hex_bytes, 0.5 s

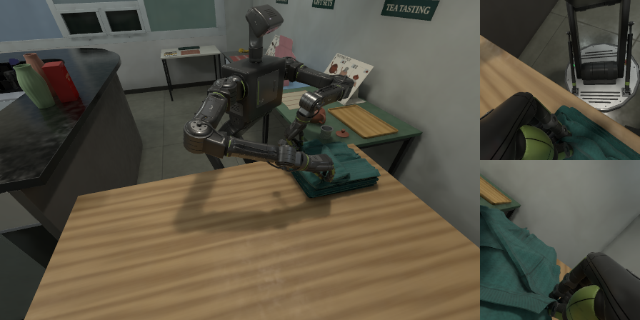R 309 573 612, 41 91 9, 89 -42 19, 1, tips 14 36 126, 21 52 126, 2 52 128, -12 47 122, -28 49 109. L 255 569 819, 44 90 2, 89 -43 -16, 1, tips 15 -35 126, 22 -51 126, 3 -50 127, -13 -47 122, -28 -49 109. Base. Camera 1488, -2 63 78, 100 3 0

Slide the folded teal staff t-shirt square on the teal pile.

8098F16D085E7FD819FFF8008008008008008008008008008008008008008008008528E26DA89E8266FFFFF7F87F2800800800800800800800800800800800800800800800800
